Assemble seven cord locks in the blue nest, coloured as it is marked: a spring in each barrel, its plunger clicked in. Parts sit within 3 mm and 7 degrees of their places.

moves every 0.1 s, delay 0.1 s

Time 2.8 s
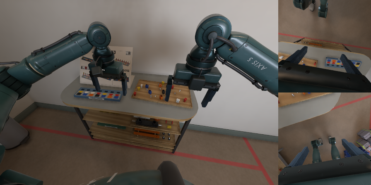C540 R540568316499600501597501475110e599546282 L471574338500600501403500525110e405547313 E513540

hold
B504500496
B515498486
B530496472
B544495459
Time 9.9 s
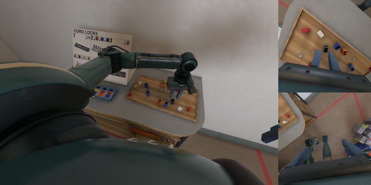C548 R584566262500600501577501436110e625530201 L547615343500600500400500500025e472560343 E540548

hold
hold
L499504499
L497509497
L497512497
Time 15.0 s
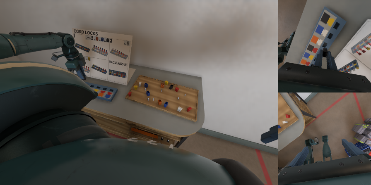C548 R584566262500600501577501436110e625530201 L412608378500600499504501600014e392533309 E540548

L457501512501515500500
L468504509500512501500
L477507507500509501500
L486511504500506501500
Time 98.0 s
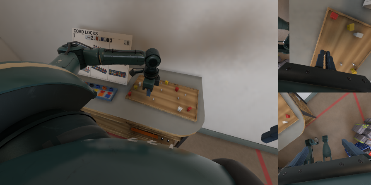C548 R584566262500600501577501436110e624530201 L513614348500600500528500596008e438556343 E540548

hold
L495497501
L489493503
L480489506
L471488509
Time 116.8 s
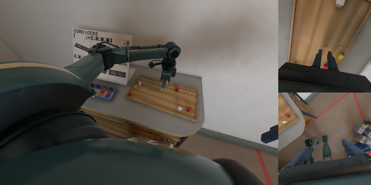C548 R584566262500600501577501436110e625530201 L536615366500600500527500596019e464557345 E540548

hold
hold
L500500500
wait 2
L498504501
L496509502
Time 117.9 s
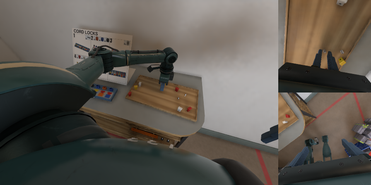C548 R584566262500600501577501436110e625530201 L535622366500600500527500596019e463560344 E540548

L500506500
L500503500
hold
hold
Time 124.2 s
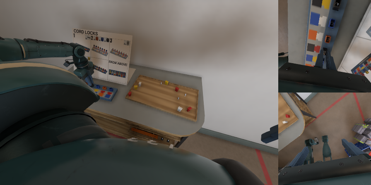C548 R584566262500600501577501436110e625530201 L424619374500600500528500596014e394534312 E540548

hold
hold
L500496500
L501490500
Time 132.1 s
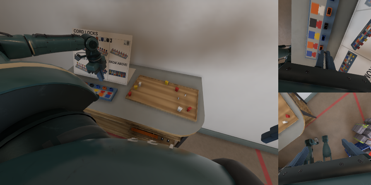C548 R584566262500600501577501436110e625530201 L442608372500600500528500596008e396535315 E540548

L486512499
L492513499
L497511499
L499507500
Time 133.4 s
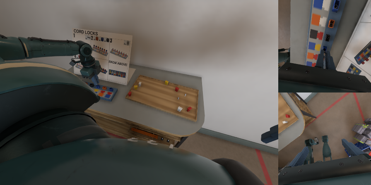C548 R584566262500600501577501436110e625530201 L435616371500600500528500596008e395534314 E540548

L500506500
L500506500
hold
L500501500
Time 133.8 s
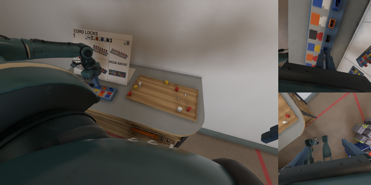C548 R584566262500600501577501436110e625530201 L435618371500600500528500596008e396534314 E540548

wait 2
L500501500
L500502500500500500514
L500502500500500500511
hold
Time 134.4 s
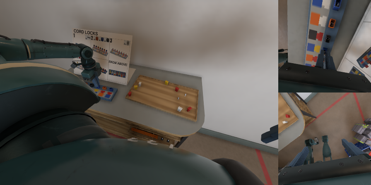C548 R584566262500600501577501436110e625530201 L435619371500600500528500596008e396534314 E540548

hold
hold
hold
L500499500
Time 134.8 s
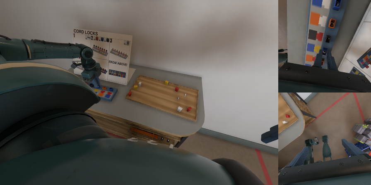C548 R584566262500600501577501436110e625530201 L435619371500600500528500596019e396534314 E540548

L500496500
L500491500
L505483499
L511478498
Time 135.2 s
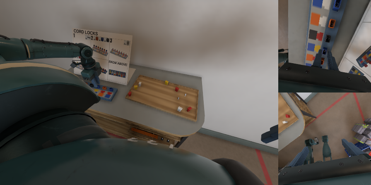C548 R584566262500600501577501436110e625530201 L435618371500600500528500596019e395534314 E540548

L520481496
L529488495
L540495493
L549498491499500500500
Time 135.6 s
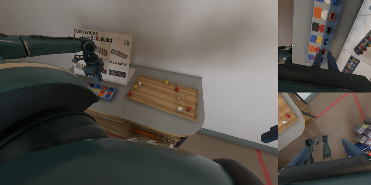C548 R584566262500600501577501436110e625530201 L443610370500600501528500596019e396534315 E540548

L556500490
L560500489
L562500488
L562500488e534516529
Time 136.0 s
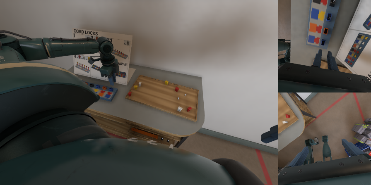C548 R584566262500600501577501436110e625530201 L465610366500600500527500596019e404541324 E540548

L562500489e541517529
L562500490e544516527
L561502488
L562500489
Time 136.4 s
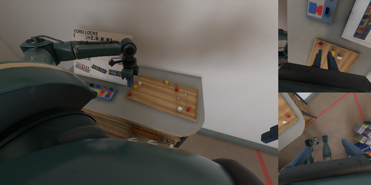C548 R584566262500600501577501436110e624530201 L491610361500600500527500596019e420549336 E540548

L562499488500501500500
L561500489
L562500489
L561500489501500500500e558505505
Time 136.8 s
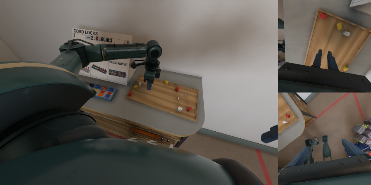C548 R584566262500600501577501436110e625530201 L518610356500600500528501596019e443555344 E540548

L559500489e556502501
L555500491e553501497
L549500492e548499495
L541500493e540499493
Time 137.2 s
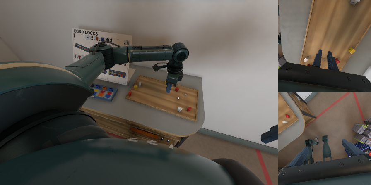C548 R584566262500600501577501436110e625530201 L542610352499600500528500596019e468557345 E540548

L532503495
L523507497
L514512498
L508513498
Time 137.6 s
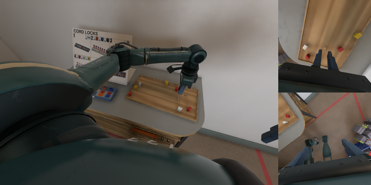C548 R584566262500600501577501436110e624530201 L556611349499600500528501596019e482557342 E540548

L503511499
L501508500
hold
L500502500
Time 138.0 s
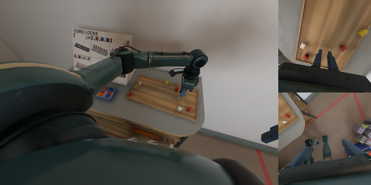C548 R584566262500600501577501436110e624530201 L559616349500600500528500596019e484559341 E540548

hold
hold
hold
L497504502
L494509504
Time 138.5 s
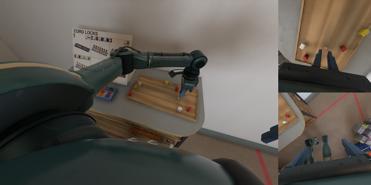C548 R584566262500600501577501436110e625530201 L559616349500600500528500596019e484559340 E540548

L495515503
L499517501
L500515499
L500511500
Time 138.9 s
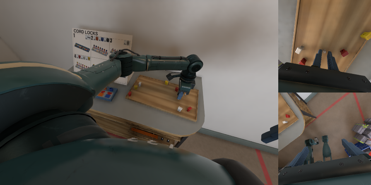C548 R584566262500600501577501436110e625530201 L557622350500600500528500596019e483561340 E540548

L500506500
L500503500
hold
L500500500500500500481
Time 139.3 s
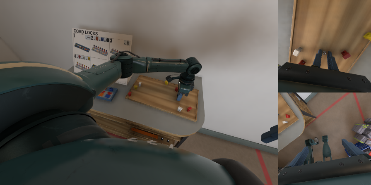C548 R584566262500600501577501436110e624530201 L557625350500600500528500596019e483563340 E540548

hold
hold
hold
L500499500
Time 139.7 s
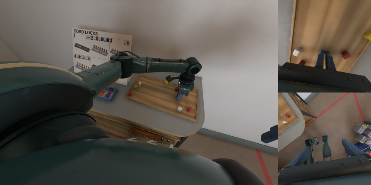C548 R584566262500600501577501436110e624530201 L557625350500600500528500596008e483563340 E540548

L500495500
L500489500
L500482500
L500478500
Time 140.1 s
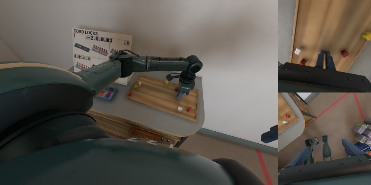C548 R584566262500600501577501436110e624530201 L557622350500600500528500596008e483562340 E540548

L500480500
L500486500
L500493500
hold
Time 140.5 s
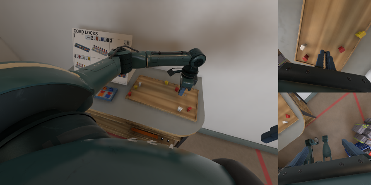C548 R584566262500600501577501436110e625530201 L557615350500600500528500596008e482559341 E540548

hold
L495496501
L489492502
L479489504
L470489505e470493509
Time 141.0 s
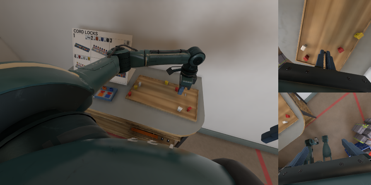C548 R584566262500600501577501436110e624530201 L555613350500600500528500596008e480558342 E540548

L459491506e459493509
L451493507e452494507
L444497509
L440499510
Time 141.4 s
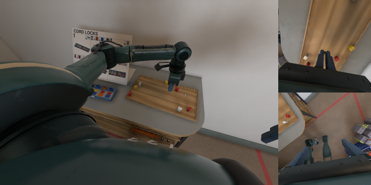C548 R584566262500600501577501436110e624530201 L539609353500600501528499596008e464556345 E540548

L437500510
L437500510499500500500
L437500510
L437500510
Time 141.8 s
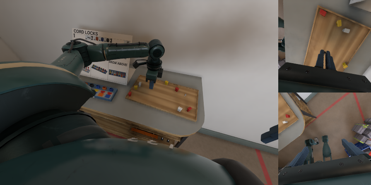C548 R584566262500600501577501436110e625530201 L517608357500600501528499596008e439554343 E540548

L438500510
L438501510
L438500511
L438500511500499500500
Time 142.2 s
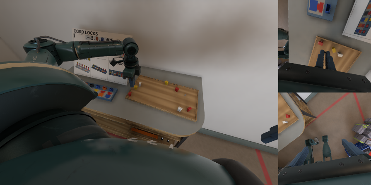C548 R584566262500600501577501436110e625530201 L487609361500600500528500596008e417548334 E540548

L441500510
L444500509
L451500509
L458501508
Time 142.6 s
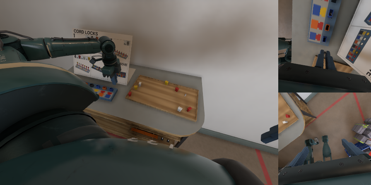C548 R584566262500600501577501436110e625530201 L462608366500600500527500596008e402540322 E540548

L469504506
L477508504
L486511502
L492512501
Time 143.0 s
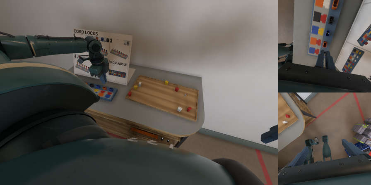C548 R584566262500600501577501436110e625530201 L448610368500600500528500596008e397535316 E540548

L497511500
L499508500
L500504500
L500502500
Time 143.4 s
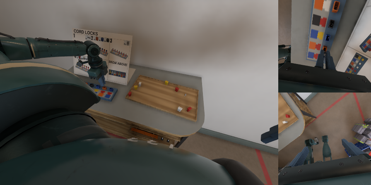C548 R584566262500600501577501436110e625530201 L446614368500600500528500596008e397535316 E540548

hold
hold
hold
L501502500
L501505500
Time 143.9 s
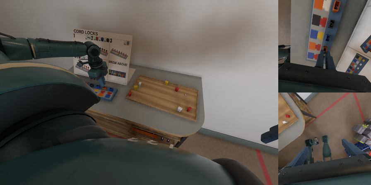C548 R584566262500600501577501436110e625530201 L446615368500600500528500596008e397535316 E540548

L500507500
L499507500
L499506500
L500506500
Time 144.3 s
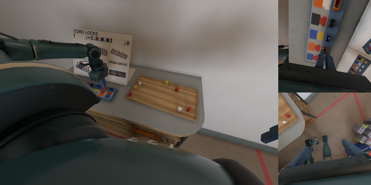C548 R584566262500600501577501436110e625530201 L446618368500600500528500596008e398536317 E540548

hold
hold
hold
L500501500
L499502500500500500514
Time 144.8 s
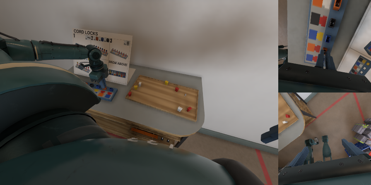C548 R584566262500600501577501436110e625530201 L446619368500600500528500596008e398536317 E540548

L499502500500500500511
hold
hold
L500499500
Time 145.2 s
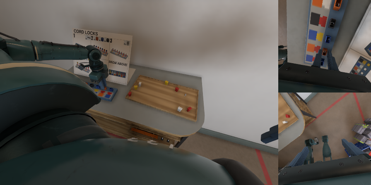C548 R584566262500600501577501436110e625530201 L446620368500600500528500596019e398536317 E540548

L500496500
L501490500
L505483500
L511478499
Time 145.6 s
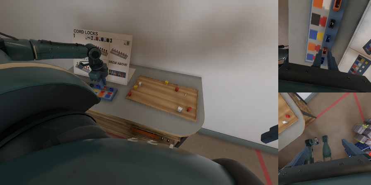C548 R584566262500600501577501436110e625530201 L446617368500600500528500596019e398536317 E540548

L521481498
L531488497
L541495496
L548499495
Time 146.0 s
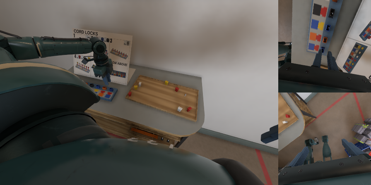C548 R584566262500600501577501436110e625530201 L454610368500600500527500596019e399537319 E540548

L556500494500501500500
L560500494e535519530
L563500494e542516531
L563499494e547516529
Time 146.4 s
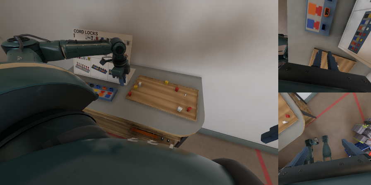C548 R584566262500600501577501436110e625530201 L480610365500600500528500596019e411545330 E540548

L563500493
L563501493500500500500
L562500494
L563500494
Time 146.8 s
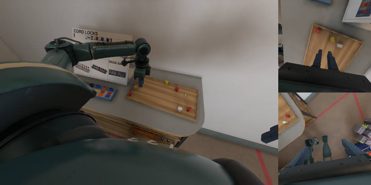C548 R584566262500600501577501436110e625530201 L506610362500600500528500596019e431552341 E540548

L563500494
L564500494e560504506
L563500494e562500502
L562499494
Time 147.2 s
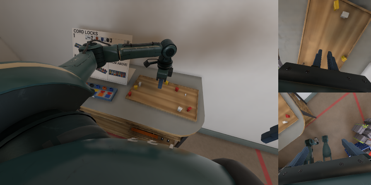C548 R584566262500600501577501436110e625530201 L533610360500600499528501596019e456556345 E540548

L560500494
L556500495
L549499496501500499500
L542500497502500499500
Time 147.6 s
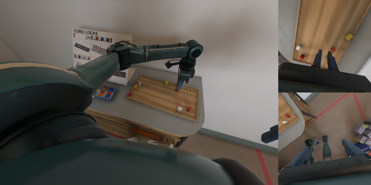C548 R584566262500600501577501436110e624530201 L557610357499600499528501596019e481555342 E540548

L532504499
L523508499
L514511500
L508513500
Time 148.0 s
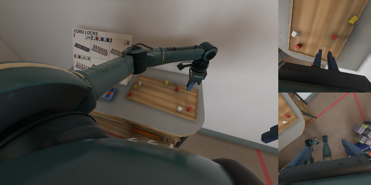C548 R584566262500600501577501436110e624530201 L569612356500600500528500596019e496555336 E540548

L504511500
L502508500
L500504500
hold
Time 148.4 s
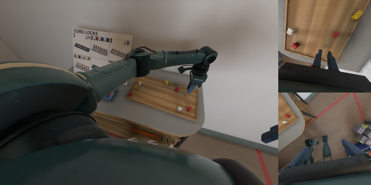C548 R584566262500600501577501436110e624530201 L571616356500600500528500596019e499557334 E540548

hold
L500501500
hold
L500500500
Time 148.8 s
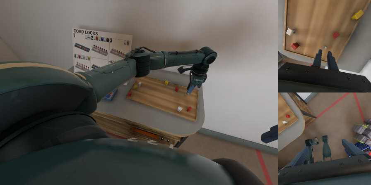C548 R584566262500600501577501436110e625530201 L571616356500600500528500596019e499557334 E540548

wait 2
L497504501
L494510501
L494515501
L497517500
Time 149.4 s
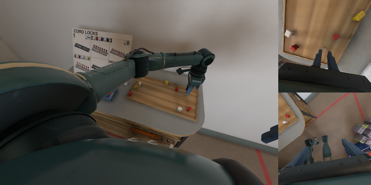C548 R584566262500600501577501436110e625530201 L569619356500600500528500596019e498558334 E540548

L500515500
L500511500
L500506501
L500503500
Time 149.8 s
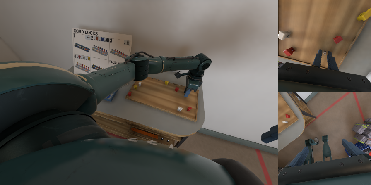C548 R584566262500600501577501436110e624530201 L569624356500600500528500596019e498561334 E540548

hold
hold
L500500500500500500481
hold
hold
